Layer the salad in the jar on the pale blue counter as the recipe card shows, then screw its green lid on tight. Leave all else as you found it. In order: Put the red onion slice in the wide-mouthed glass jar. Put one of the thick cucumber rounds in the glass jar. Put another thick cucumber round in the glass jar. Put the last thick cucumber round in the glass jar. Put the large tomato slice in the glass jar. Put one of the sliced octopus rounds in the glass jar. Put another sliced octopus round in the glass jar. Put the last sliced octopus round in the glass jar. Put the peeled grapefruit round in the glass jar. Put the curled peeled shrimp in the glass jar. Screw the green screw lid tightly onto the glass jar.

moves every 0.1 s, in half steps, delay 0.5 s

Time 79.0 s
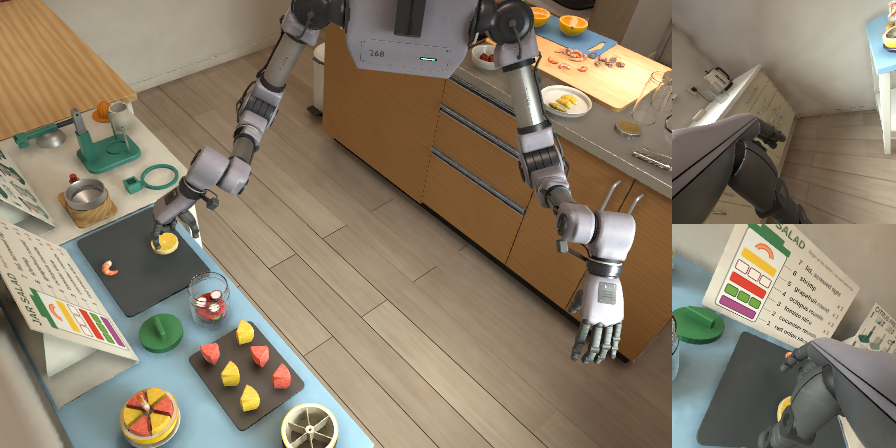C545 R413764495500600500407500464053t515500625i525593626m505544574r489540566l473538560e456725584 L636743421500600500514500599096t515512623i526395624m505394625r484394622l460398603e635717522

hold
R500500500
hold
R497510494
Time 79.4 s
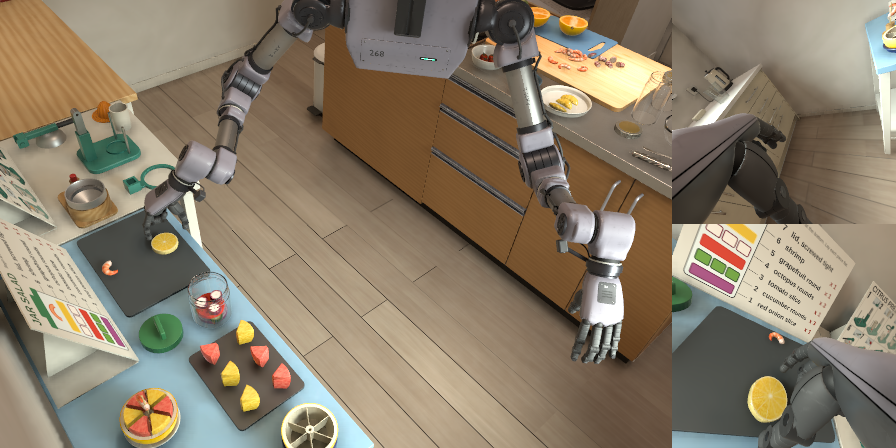C545 R403772510500600500406500465053t515500625i525593626m505544574r489540566l473538560e444715599 L636743421500600500514500599096t515512623i526395624m505394625r484394622l460398603e635717522

R492526483
R493536481
R497538490
R499528496
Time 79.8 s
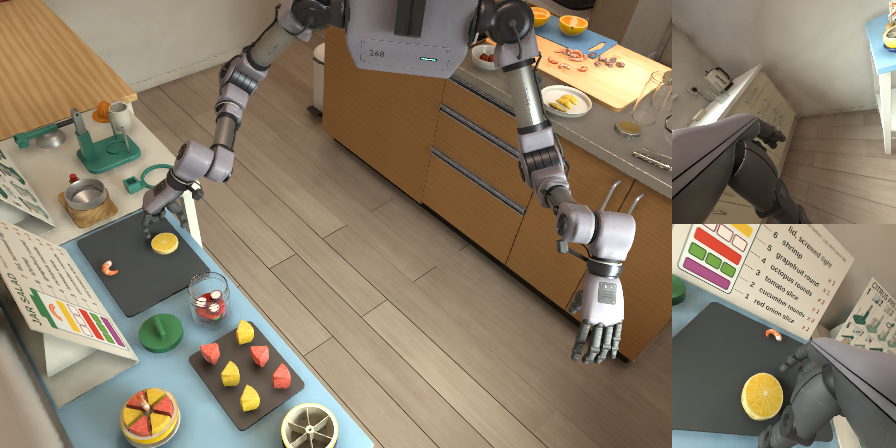C545 R402773512500600500406500465053t515500625i525593626m505544574r489540566l473538560e443714601 L636743421500600500514500599096t515512623i526395624m505394625r484394622l460398603e635717522

R500514498
hold
hold
R500500502i500499500
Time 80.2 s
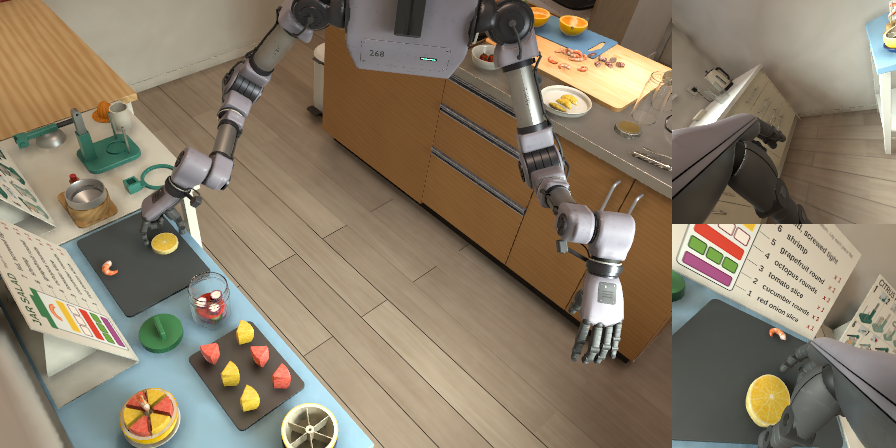C545 R400778509501600500406501465053t515500625i525593626m505544574r489540566l473538560e448719595 L636743421500600500514500599096t515512623i526395624m505394625r484394622l460398603e635717522

Rt501504500i500496500
hold
Ri499496500
Rt500503500i500496500
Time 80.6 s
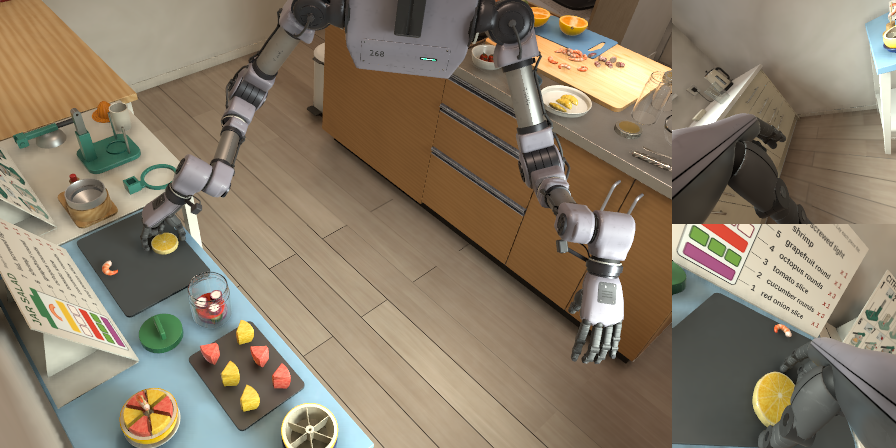C545 R400781508500600500406501465053t515500625i525593626m505544574r489540566l473538560e449720595 L636743421500600500514500599096t515512623i526395624m505394625r484394622l460398603e635717522

Rt500504500i500496500
Ri500496500
Rt500503500i500496500
Rt500501500i500498500
Rt500505500i500494500m500500498r500500498l500500498
R500496500t500508500i499492500m500500497r500500497
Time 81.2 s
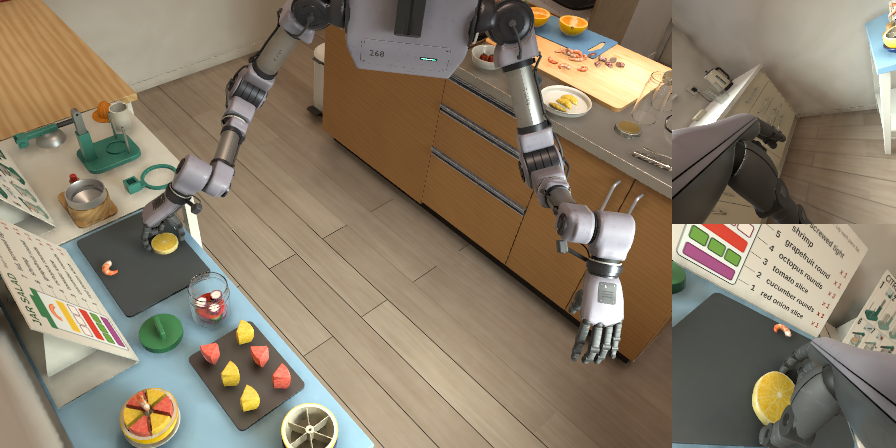C545 R400781508500600500406500465046t515504625i524587626m505544574r489540566l473538560e449720595 L636743421500600500514500599096t515512623i526395624m505394625r484394622l460398603e635717522

R500478498m500500497l500500497
R503456494t501509500i500492499m500500497r500500497
R515440478m500500497r500500497l500500498
R532432460m500500497l500500498
R546438442500498500500m500500497r500500497l500500498
R552444433
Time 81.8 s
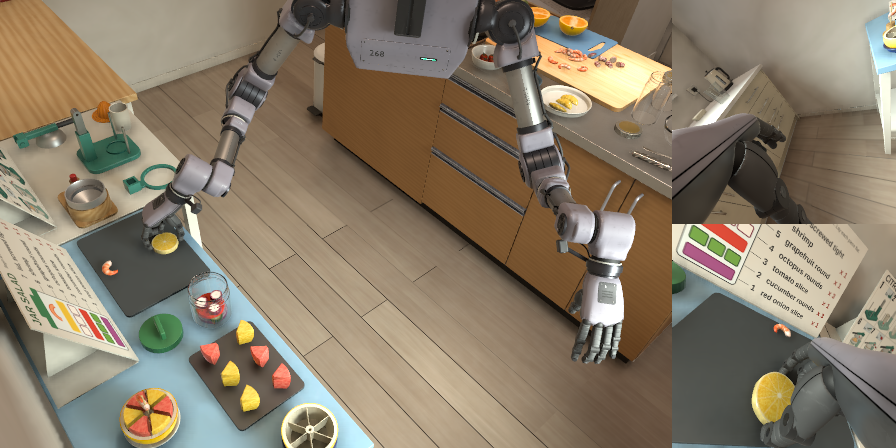C545 R400781508500600500406500465042t515506625i524584626m505544573r489540564l473538558e449720595 L636743421500600500514500599096t515512623i526395624m505394625r484394622l460398603e635717522

R557446427m500500497r500501497l500501498
R556450429
R556454429500498500500m500500497l500501498
R559458425r500501499l500501498
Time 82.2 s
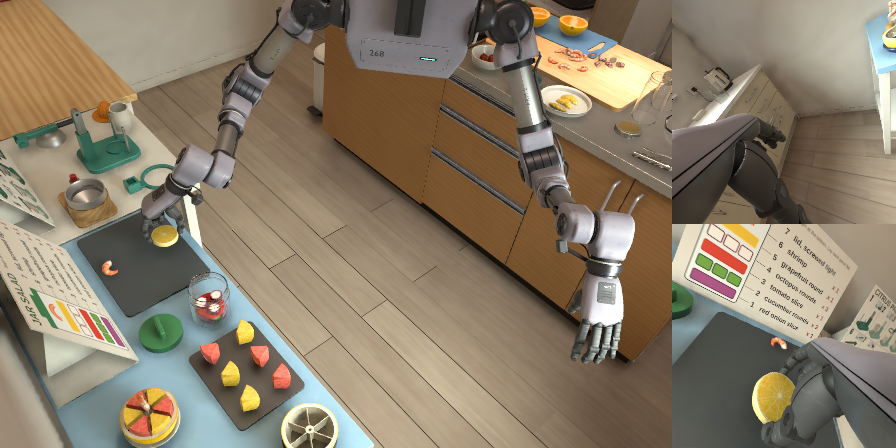C545 R404769504500600500406500465041t515507625i524583625m505544569r489540561l473538556e447719593 L636743421500600500514500599096t515512623i526395624m505394625r484394622l460398603e635717522

R561472424
R561486422m500501499r500501499l500501499
R564496420500498500500
R559500423
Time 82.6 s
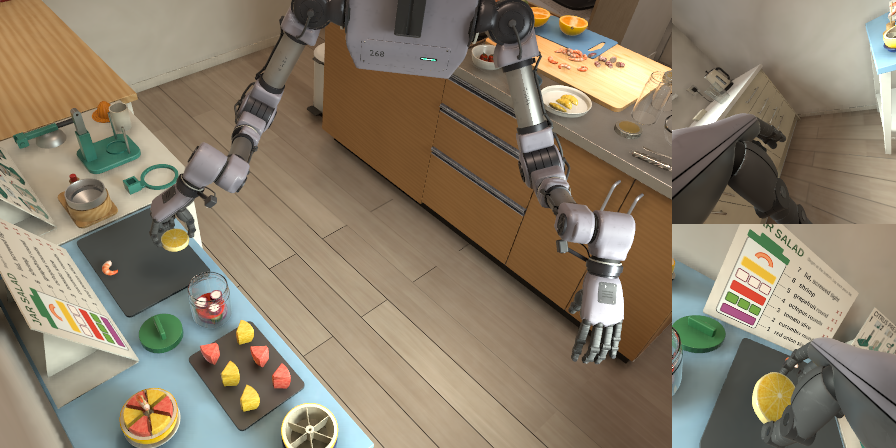C545 R416757489500600500407500464041t515507625i524583625m505544566r488541557l473539553e458726576 L636743421500600500514500599096t515512623i526395624m505394625r484394622l460398603e635717522

R547502440
R534502456
R517502478
hold
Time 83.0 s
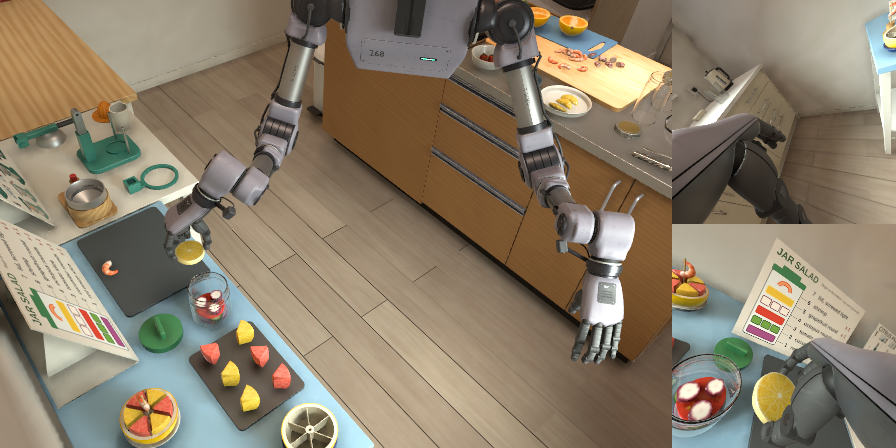C545 R429750472500600500407500463041t515507625i524583625m505544564r488542556l472540551e475729555 L636743421500600500514500599096t515512623i526395624m505394625r484394622l460398603e635717522

hold
hold
R499510496
R497522494
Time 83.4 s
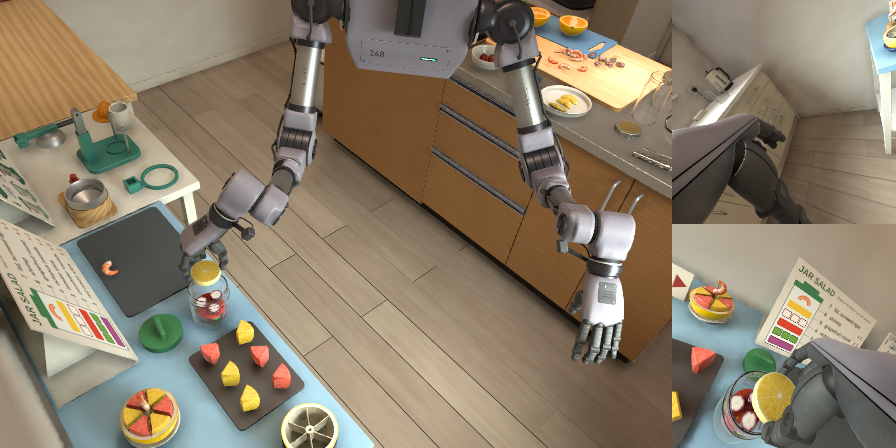C545 R440751458500600500407500463041t515507625i524583625m505545563r488542556l472540551e487726542 L636743421500600500514500599096t515512623i526395624m505394625r484394622l460398603e635717522

R497524494
R499520496
R498510498
hold
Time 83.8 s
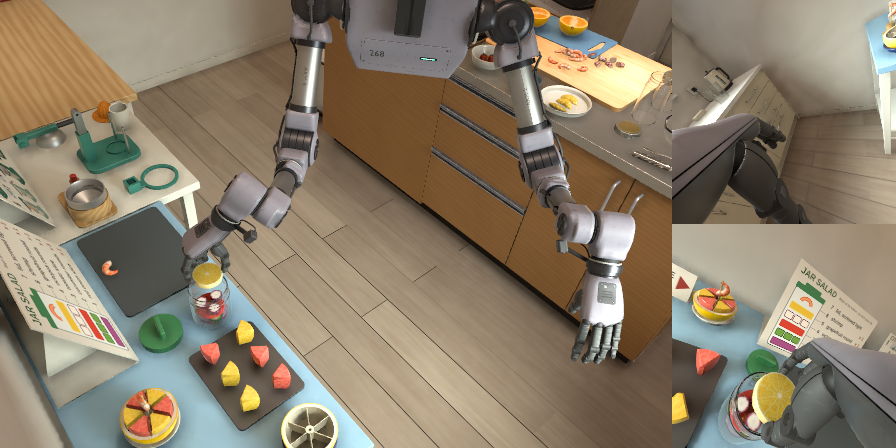C545 R441751457500600500407500463041t515507625i524583625m505545563r488542556l472540551e487725542 L636743421500600500514500599096t515512623i526395624m505394625r484394622l460398603e635717522

hold
hold
R500500500t501504500i500496500
Rt500501500i500499500
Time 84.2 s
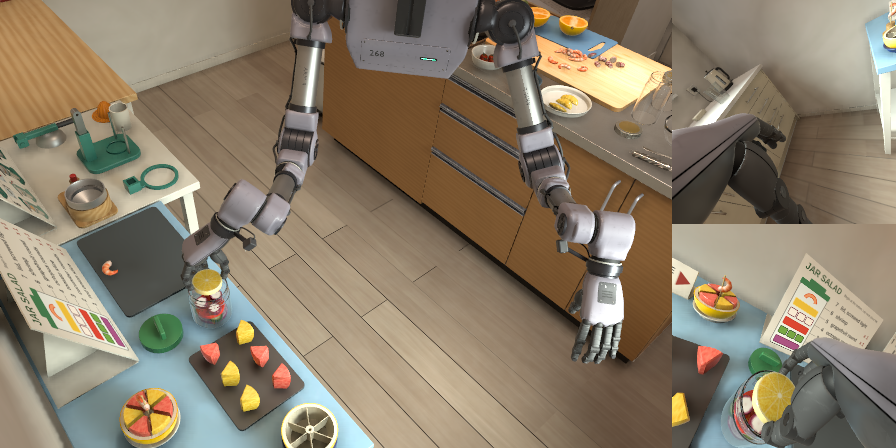C545 R440756456500600500407500463041t515507625i524583625m505545563r488542556l472540551e487725542 L636743421500600500514500599096t515512623i526395624m505394625r484394622l460398603e635717522

Rt500499500i500501500
Ri500501500
Rt500499500i500501500
Rt500499500i500501500
Rt500495500i500505500m500500502r500499502l500499501
Ri501507500m500499505r500499505l500499504
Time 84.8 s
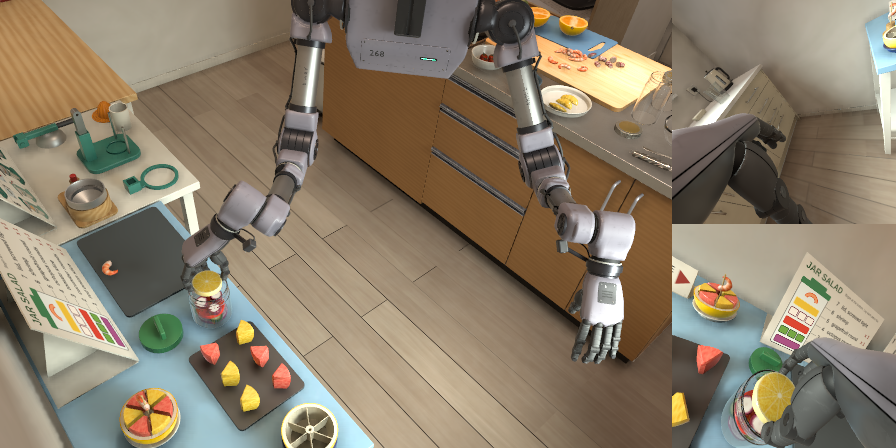C545 R440756456500600500407500463042t515507624i524583625m505545563r488542556l472540551e487725542 L636743421500600500514500599096t515512623i526395624m505394625r484394622l460398603e635717522

Rm500500506r500499505l500499504
Rt500499500m500500506r500499506l500499505
Rm500500506r500499505l500499504
Rr500499504l500499504
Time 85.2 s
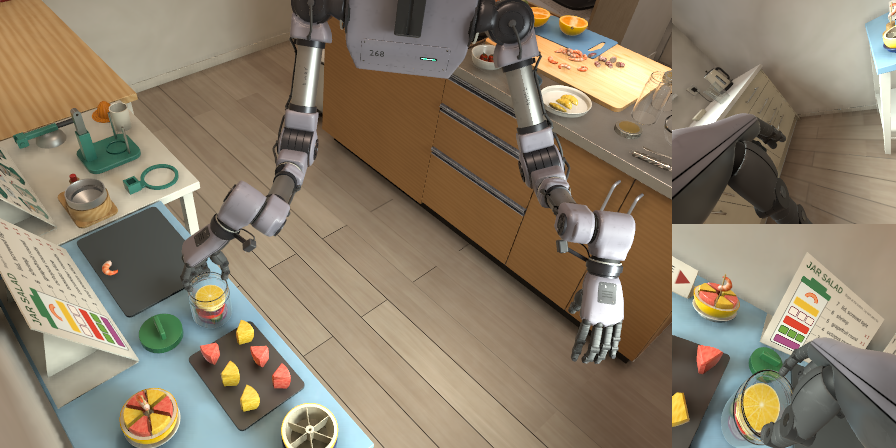C545 R440756456500600500407500463044t515506624i524585625m505545563r488542556l472540551e487725542 L636743421500600500514500599096t515512623i526395624m505394625r484394622l460398603e635717522

Rm500499503
Rr500500501
Rm500500501
R498490502t500502500i499496500
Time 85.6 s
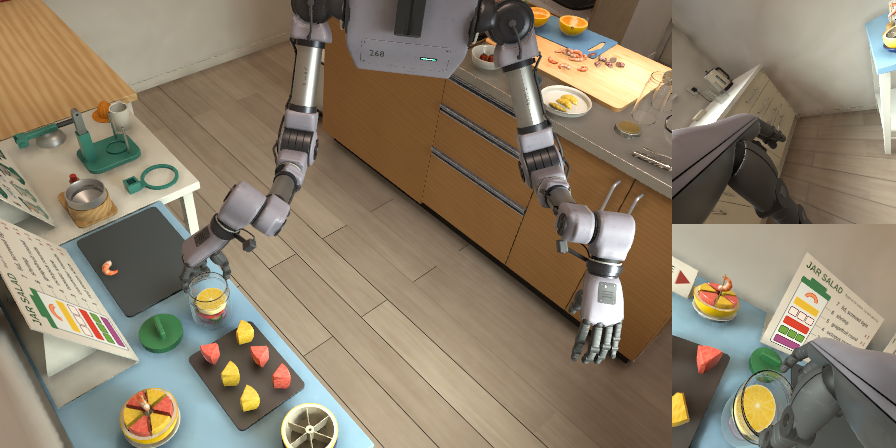C545 R440756456500600500407500463052t515501625i525592625m505544569r489541562l473539555e487725542 L636743421500600500514500599096t515512623i526395624m505394625r484394622l460398603e635717522

R491472505t500506500i499492500
R470468514t500509500i499489500
R440482528t500511500i499489500
R418496541t500510500i499489500
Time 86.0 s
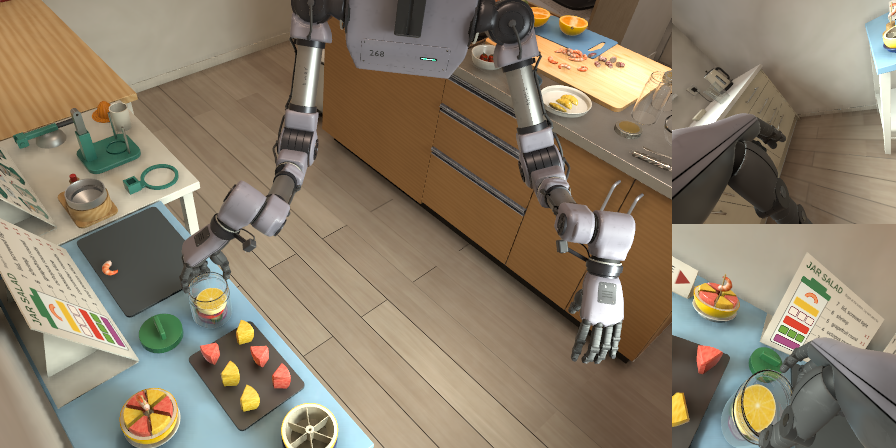C545 R440756456500600500407500463051t515501625i525592625m505543574r489540566l473538559e487725542 L636743421500600500514500599096t515512623i526395624m505394625r484394622l460398603e635717522

R411502546500500502500t500509500i499489500
R411506544t500508500i499495500
R413514542500502500500t500507500i499495500
R414522540t500498500
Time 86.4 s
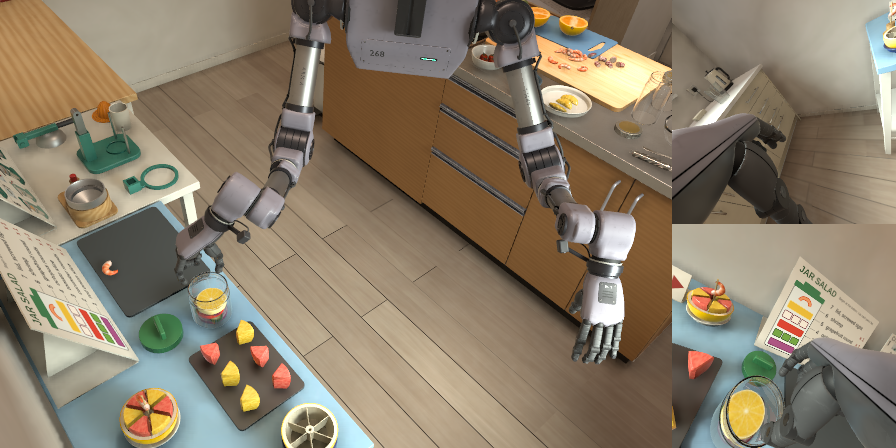C545 R433751459500600500407500463037t515510625i524581625m505544574r489540566l473538559e480725544 L636743421500600500514500599096t515512623i526395624m505394625r484394622l460398603e635717522

R416532541t500503499i499491499m500500498r500500499l500500499
R418536541500500502500t500502500i500499500m500499500r500500501l500500501
R420538541500502502500t500502500i500499500m500500501l500500501
R418540541t501506499i500498499m500500499r500500499l500500499
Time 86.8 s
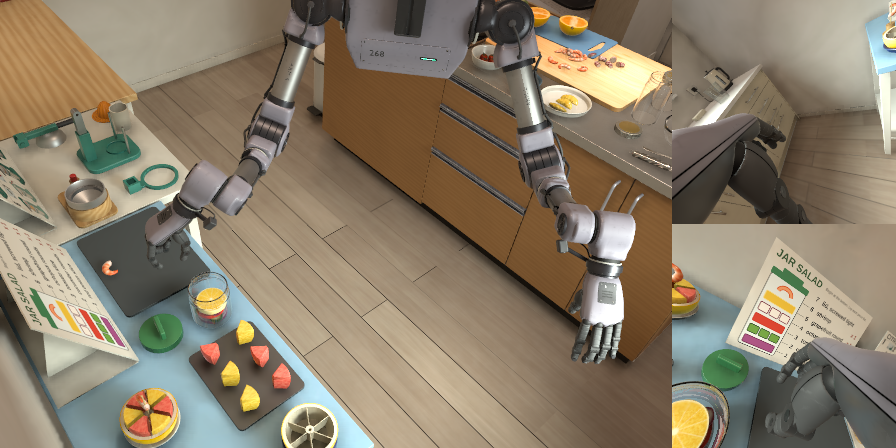C545 R413753469500600500407500463022t515520625i523571626m505544574r489540566l473538559e463724554 L636743421500600500514500599096t515512623i526395624m505394625r484394622l460398603e635717522

R420540539t500503500i500502500m500501500r500501500l500500499
R420540541498502502500t500502500r500501500
R424538540i500503501m500500501r500500501l500500501
R431534535
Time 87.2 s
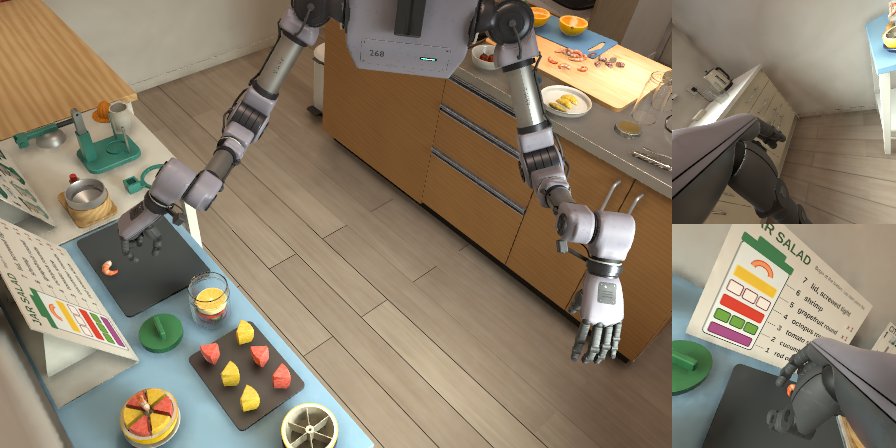C545 R397759477499600500407499464018t515522624i522566625m505543574r489540566l473538559e453721561 L636743421500600500514500599096t515512623i526395624m505394625r484394622l460398603e635717522

R446524525500500502500
R470516514
R489508507
hold
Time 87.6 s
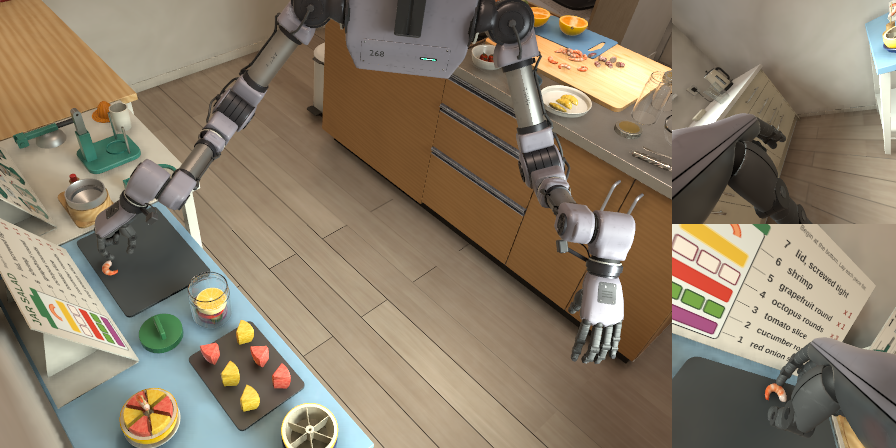C545 R379768486499600499406499465016t515525624i522568625m505544574r489541566l473538559e444717567 L636743421500600500514500599096t515512623i526395624m505394625r484394622l460398603e635717522

hold
hold
hold
hold
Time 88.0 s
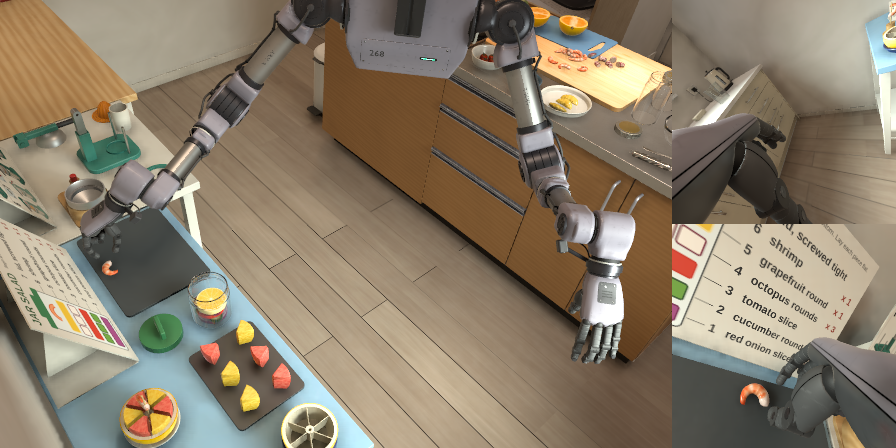C545 R369773491499600499406498465017t515524624i522568626m505544574r489540566l473538560e440714567 L636743421500600500514500599096t515512623i526395624m505394625r484394622l460398603e635717522

R502502498
hold
R500500500
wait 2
R500508486500496500500
R500518474500492500500
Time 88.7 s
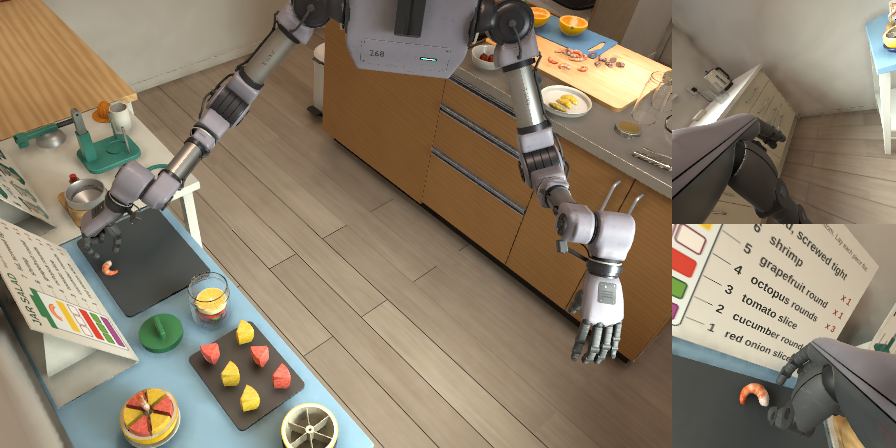C545 R369773491498600499406498465017t515524624i522568626m505544574r489540566l473538560e441714567 L636743421500600500514500599096t515512623i526395624m505394625r484394622l460398603e635717522

R500524470500492500500
R500528474500492502500
R498528484
R501524492
R500516500500500500500
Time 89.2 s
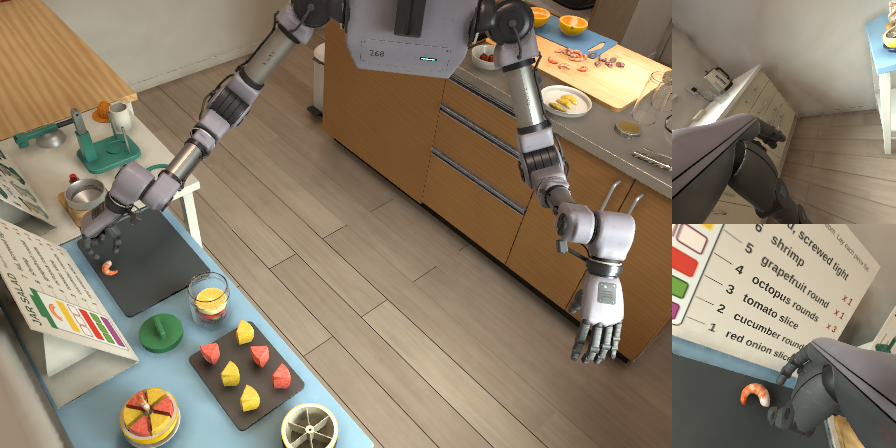C545 R369774490498600499407498464017t515524624i522568626m505544574r489540566l473538560e441714565 L636743421500600500514500599096t515512623i526395624m505394625r484394622l460398603e635717522

hold
hold
hold
Rt500504500i500496500
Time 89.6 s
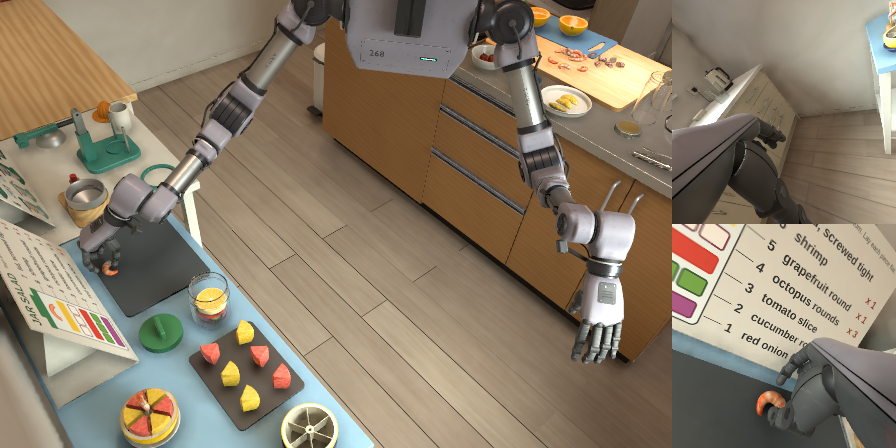C545 R369780484498600499409498459017t515524624i522568626m505544574r489540566l473538560e445714555 L636743421500600500514500599096t515512623i526395624m505394625r484394622l460398603e635717522

Rt500505500i500495500
Ri500495500
Rt500505500i500494500
Rt500505500i500495500
Rt500505500i500494500
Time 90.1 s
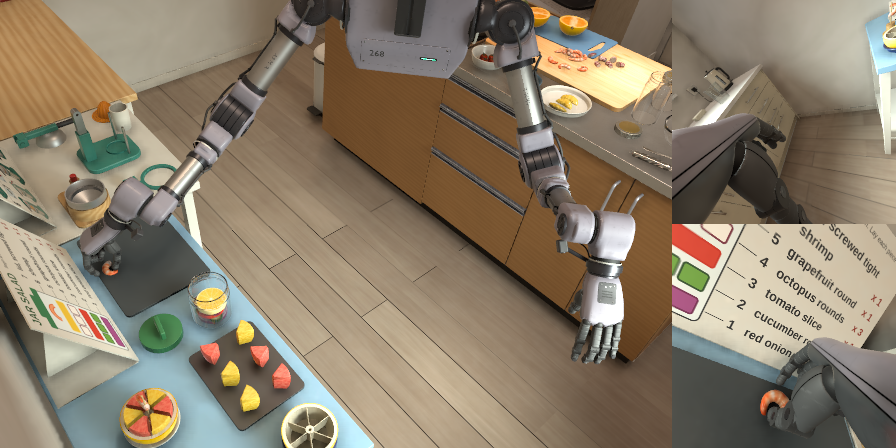C545 R369781484498600499409498459017t515524624i522568626m505544574r489540566l473538560e445714555 L636743421500600500514500599096t515512623i526395624m505394625r484394622l460398603e635717522

Rt500506500i499494500
Rt500506500i499494500
Rt500502499i500498499
Rt501506498i500494498m500500499r500500499l500500499
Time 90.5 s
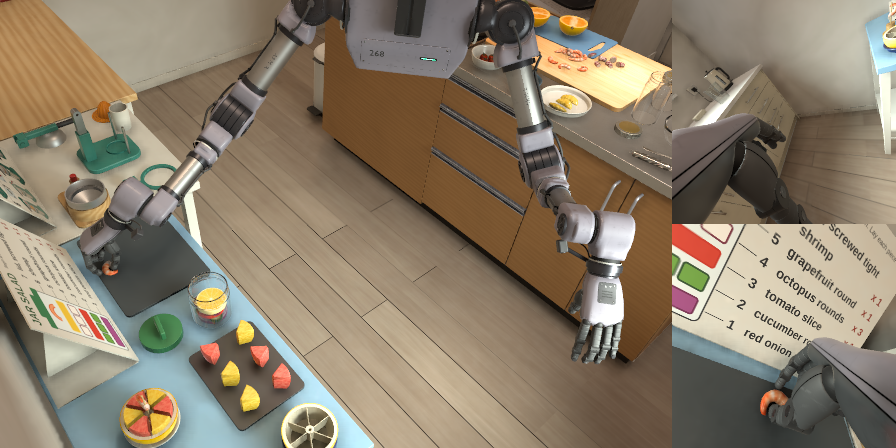C545 R369781484498600499409498459010t515528625i522562626m505544574r489540566l473538560e445714555 L636743421500600500514500599096t515512623i526395624m505394625r484394622l460398603e635717522

Rt501511497i499491496m500500497r500500497l500500497
hold
R502490500i499491496m500500497r500500497
R502470500m500500497r500500497l500500498
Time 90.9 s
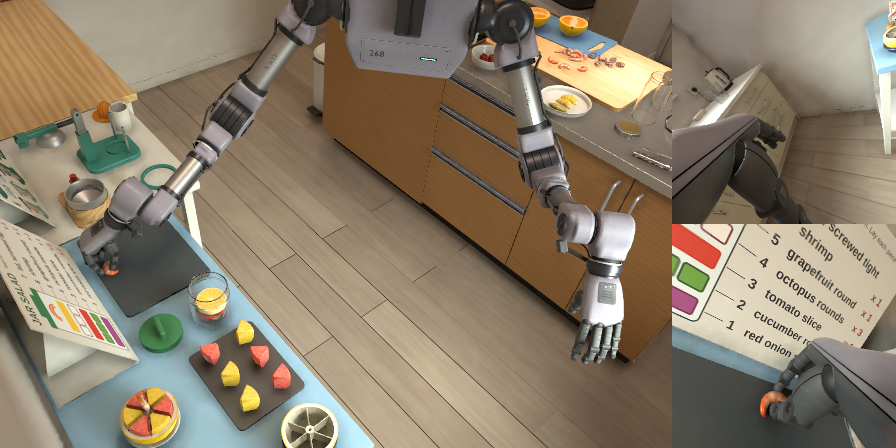C545 R369781484498600499409498459004t515531625i521557627m505544574r489540566l473538560e445714555 L636743421500600500514500599096t515512623i526395624m505394625r484394622l460398603e635717522

R515450496m500500497l500500498
R538440485m500500497r500500497l500500498
R564440477t503510497i499491497m500500497r500500497l500500498
R581448471500502498500
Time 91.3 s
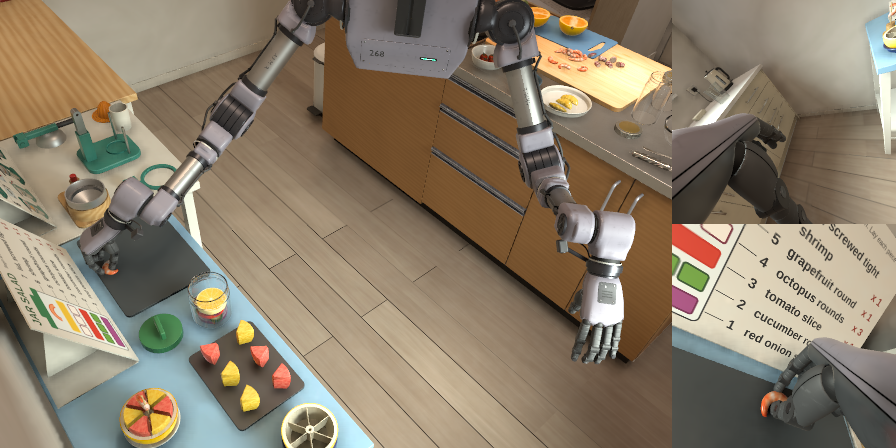C545 R369781484498600499409498459003t514532625i521556626m505544572r489540564l473538557e445714555 L636743421500600500514500599096t515512623i526395624m505394625r484394622l460398603e635717522

R587456468m500500497r500501497l500501498
R590458466
R588460466500502498500t502508498m500500497l500501498
R588458466m500501498r500501499
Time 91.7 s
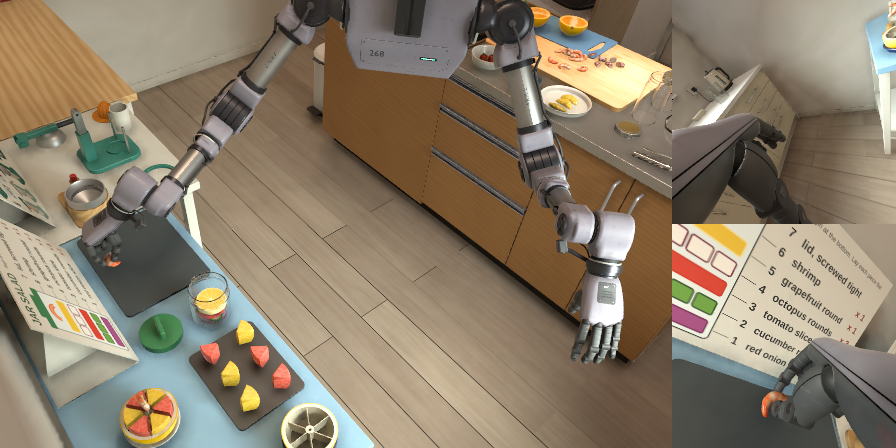C545 R375770482497600499409497459002t514532625i521556625m505544568r489540560l473538555e443715561 L636743421500600500514500599096t515512623i526395624m505394625r484394622l460398603e635717522

R588460466502502498500
R590464466i499490496r500502499l500501499
R596472463
R596484463501502496500
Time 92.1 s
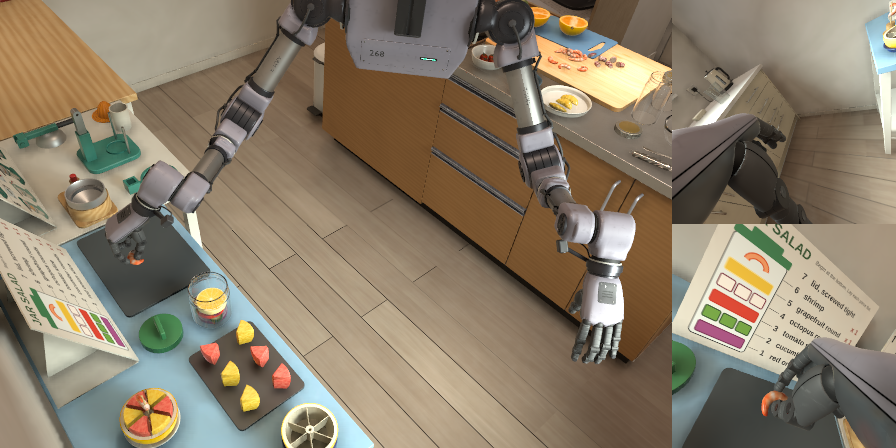C545 R394760475498600499408498460002t514533624i521557626m505544565r488541557l473539553e449719561 L636743421500600500514500599096t515512623i526395624m505394625r484394622l460398603e635717522

R594494465
R594500465t503510497i499491497
R583502469
R562504476
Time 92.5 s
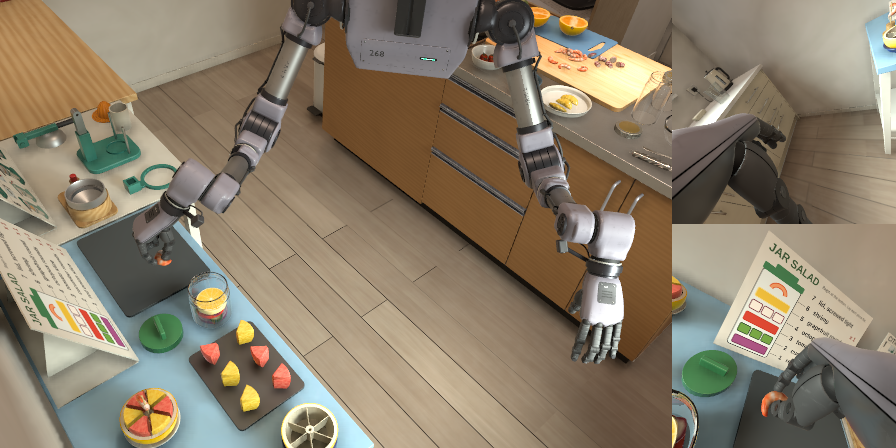C545 R413752468498600499408498461003t514532625i521556626m505545563r488543556l472539551e461723554 L636743421500600500514500599096t515512623i526395624m505394625r484394622l460398603e635717522

R536502485
R515500494
hold
hold
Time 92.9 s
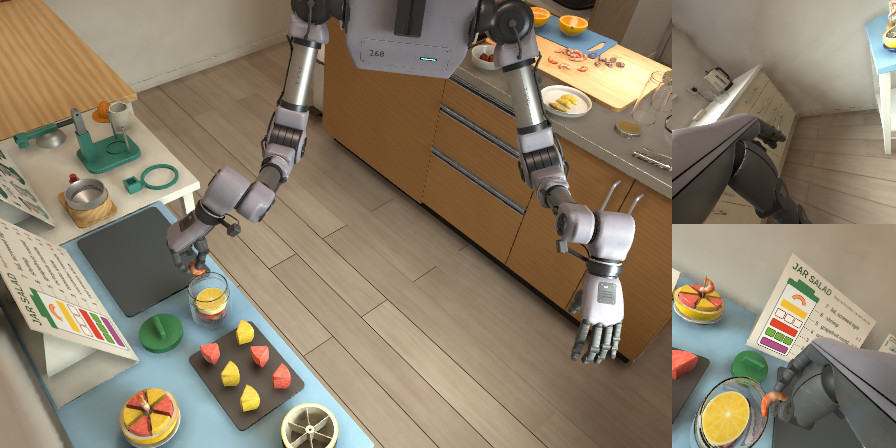C545 R434751460500600499408500462003t514533624i521556626m505545563r488543556l472540551e479726545 L636743421500600500514500599096t515512623i526395624m505394625r484394622l460398603e635717522

hold
hold
hold
hold
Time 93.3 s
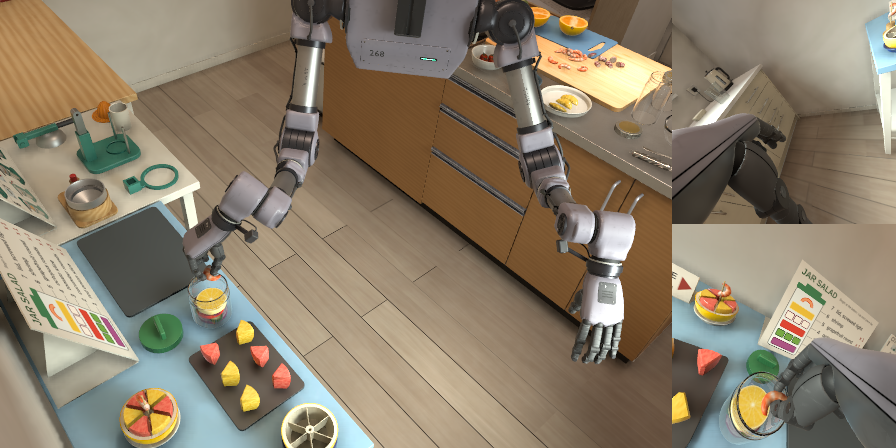C545 R441751457500600500408500462003t515533624i521557626m505545563r488543556l472540551e487726542 L636743421500600500514500599096t515512623i526395624m505394625r484394622l460398603e635717522

R497516494
R493534489
R495536491500502500500
R498534498
R500530500500500500500
R500532500
R500530498
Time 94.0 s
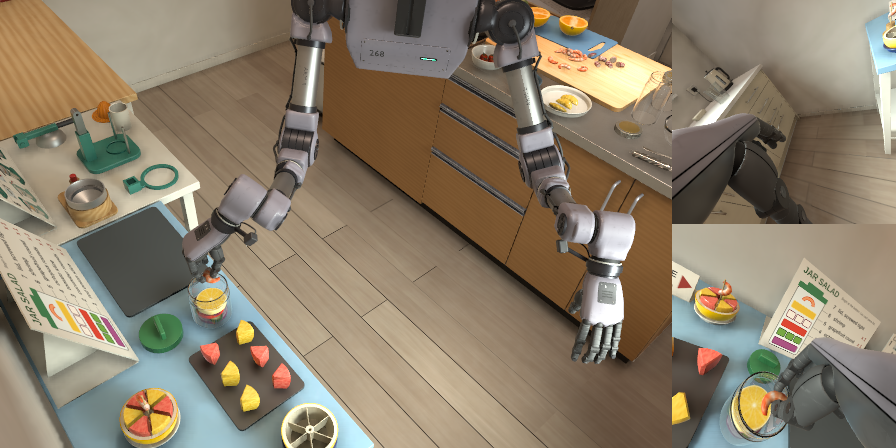C545 R440753457500600500408500462003t515533624i521557626m505545563r488543556l472540551e487725542 L636743421500600500514500599096t515512623i526395624m505394625r484394622l460398603e635717522

R500528500
R500516500
R500504500
hold
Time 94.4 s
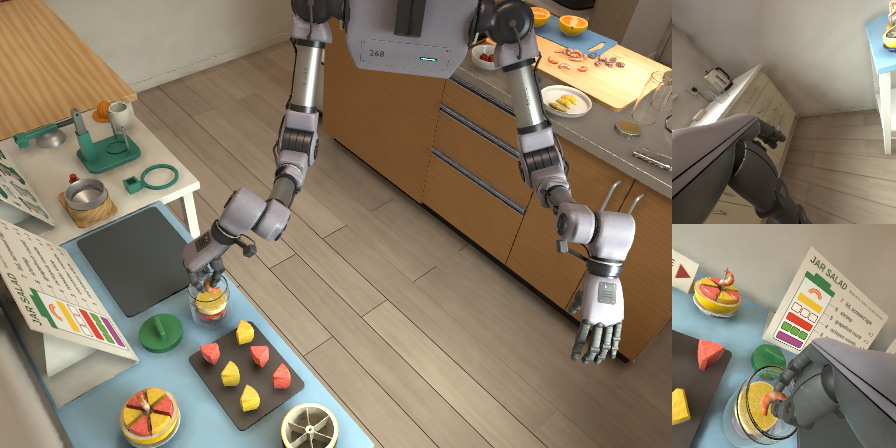C545 R440761456500600500407500462003t515533624i521557626m505545563r488543556l472540551e487726542 L636743421500600500514500599096t515512623i526395624m505394625r484394622l460398603e635717522

hold
Rt501506498i499492497
Rt501502499i500497499
Rt500499500i500501500
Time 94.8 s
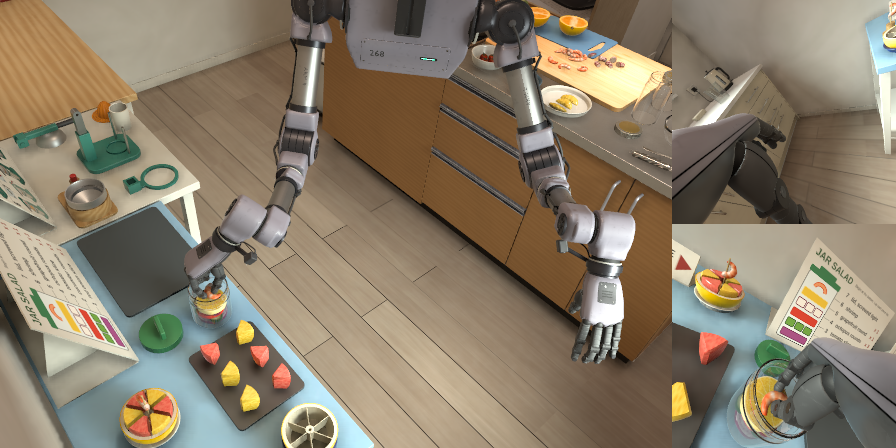C545 R440765456500600500407500462003t515533624i521557626m505545563r488543556l472540551e487726543 L636743421500600500514500599096t515512623i526395624m505394625r484394622l460398603e635717522

hold
Ri500501500
Rt500499500i500501500
Rt500497500i500503500
Rt500496500i500506500m500499503r500499503l500499502
Rt500498500m500499507r500497506l500499504
Rt501500500i500503500m500498507r500497506l500499505
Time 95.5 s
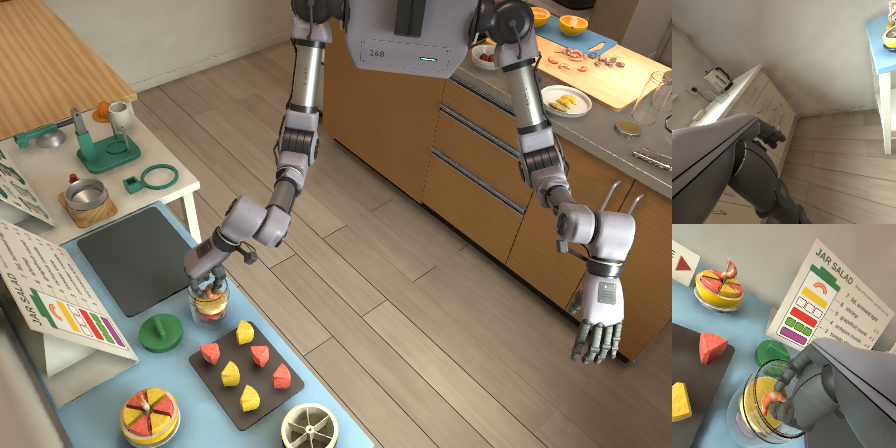C545 R440765456500600500407500462005t515531624i521558626m505545563r488543556l472540551e487726543 L636743421500600500514500599096t515512623i526395624m505394625r484394622l460398603e635717522

R500496500m500500506r500498506l500499505 L496498499
R500478500t500501500m500500505r500500505l500499504 L478492497501500508500
R500456500t500501500l500499503 L454484494504502517500
R500434500r500500502 L425472490505504525500
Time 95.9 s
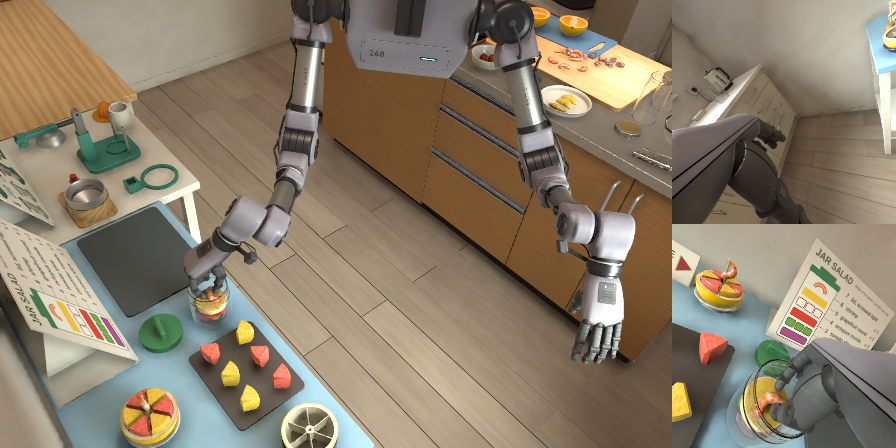C545 R440765456500600500407500462009t514529624i522561626m505545563r488543556l472540551e487726543 L636743421500600500514500599096t515512623i526395624m505394625r484394622l460398603e635717522

R500422498500498500500l500500501 L403464488505506533500
R502416488500486500500 L392458489509508538500
R505416478502474500500 L389454488509508538500
R507428467502464500500 L387456486509508538500
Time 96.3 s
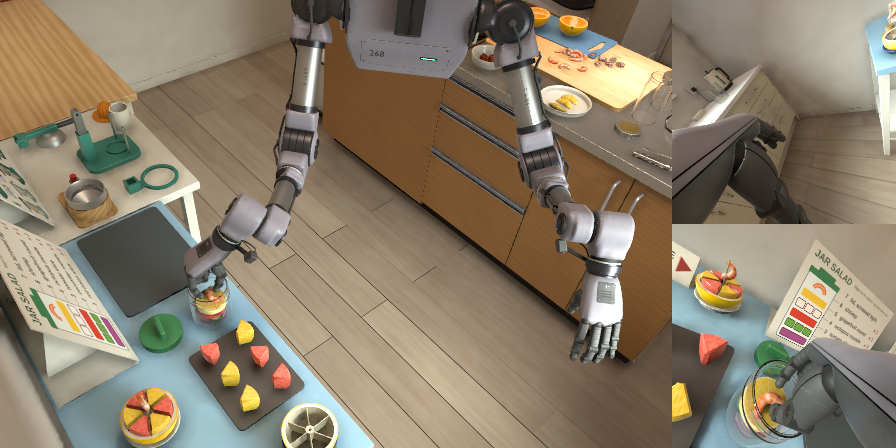C545 R440763456500600500407500462010t515529624i522564626m505543572r489540564l473538557e487726543 L634742421498600500514500599096t515512623i526395624m505394625r484394622l460398603e634717521

R507444463500456500500 L385456488511510540500
R510456459500452500500 L387456488511510540500
R510462459500450500500 L387456488511508540500
R510466459500450498500 L387458488511506540500
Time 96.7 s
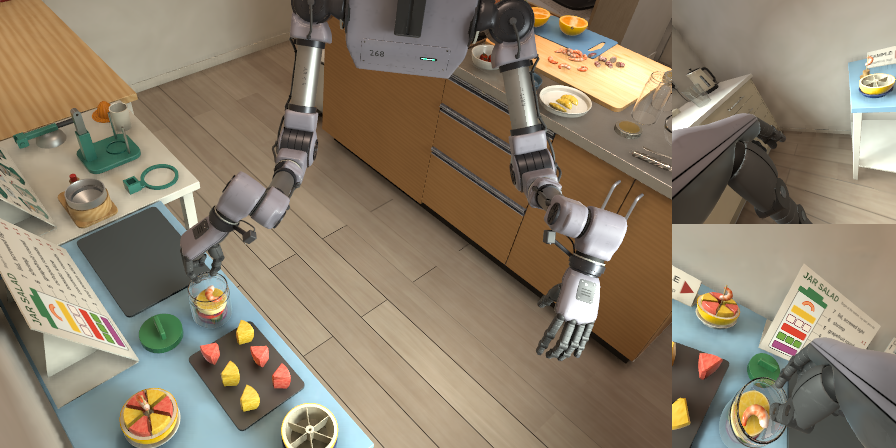C545 R440747455500600499409500458009t515529624i522564626m505543574r489540566l473538559e486724540 L614735419475597506518499598096t515512623i526395624m505394625r484394622l460398603e627716516

R509468461500452498500 L387458488511506538500
R510466459498454500500 L386458490511506538500
R510466457498452500500 L386458492511506538500
R510468459500452498500 L388458494511506538500
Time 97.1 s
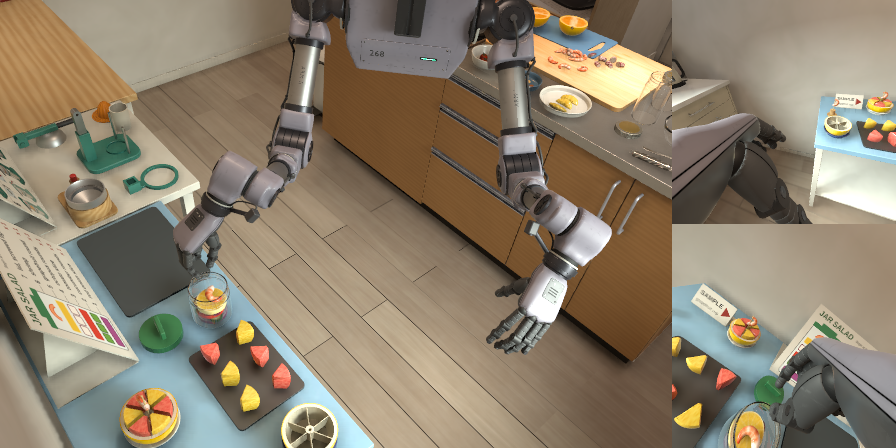C545 R442734447499600500427500432009t515529624i522564626m505543574r489540566l473538559e483720534 L588725416449585515525498597096t515512623i526395624m505394625r484394622l460398603e616713508

R510466459500452498500 L384454494513506540500
R508466459498452500500 L386454494513504538500
R508466461498452500500 L387456496511502536500
R509468461500452498500 L391458499511502536500
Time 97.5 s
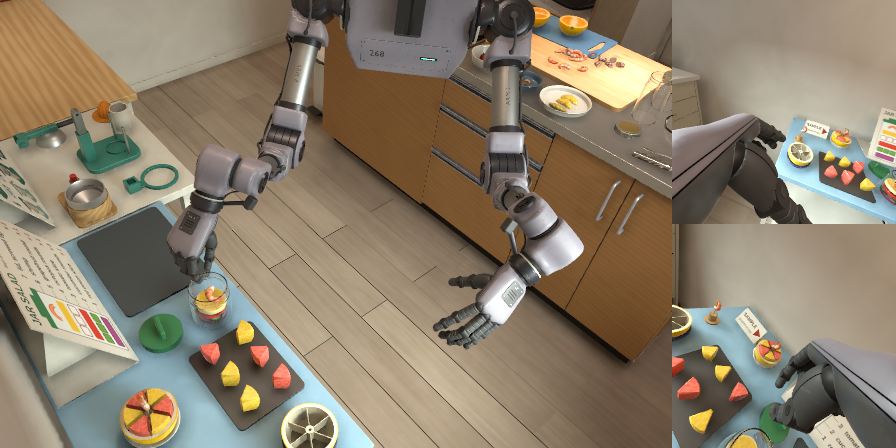C545 R444726438500600500457500410009t515529624i522564626m505543574r489540566l473538559e478715528 L561715414428565525531498595096t515512623i526395624m505394625r484394622l460398603e605709503

R510468459500452498500 L399462500511502534500
R510466459498452500500 L421470499509500525500
R509466461500454500500 L447480501508498515500
R509470463500458500500 L474490500505498507500
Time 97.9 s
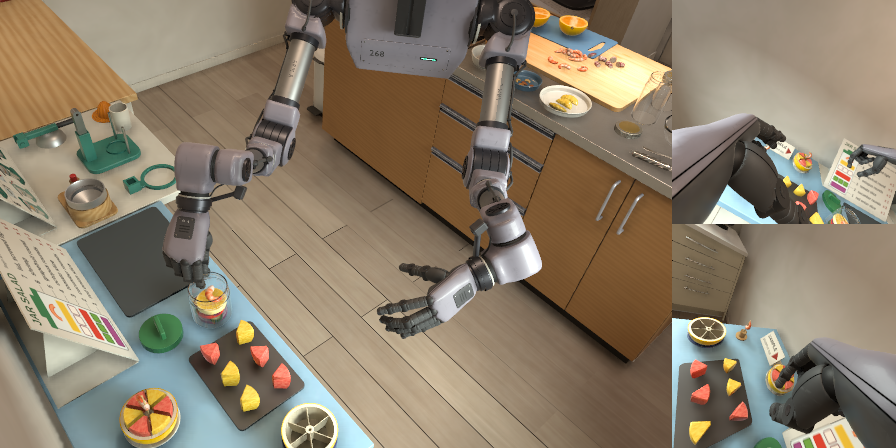C545 R446719429500600500492500400009t515529624i522564626m505543574r489540566l473538559e473706520 L535704413414539534536499593096t515512623i526395624m505394625r484394622l460398603e593704499

R508474469498464500500
R506484483498478500500
R501496494
R500502500
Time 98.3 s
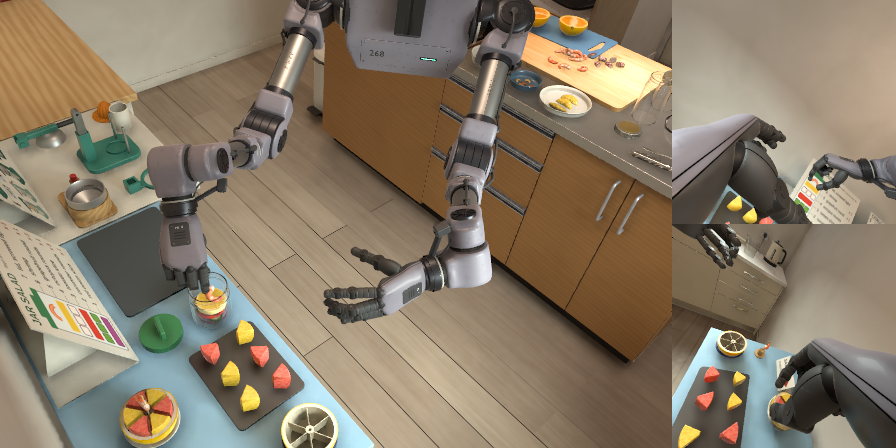C545 R449711419500600500534500406009t515529624i522564626m505543574r489540566l473538559e468688508 L512694413408513537538500593096t515512623i526395624m505394625r484394622l460398603e581698498

hold
L500500500
hold
Rt500498500i500504500m500500501
